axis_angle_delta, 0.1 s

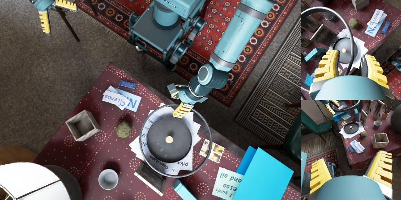R 585 -110 366, 14 82 -55, 98 -21 -6, 87. L 584 383 295, 49 -20 -85, -77 -55 -32, 51. Camera 744 382 1064, -15 -11 -98, -58 82 0

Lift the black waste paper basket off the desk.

right position: 0.0 0.0 0.0
left position: 0.2 0.2 -2.9; gripper: 5.0
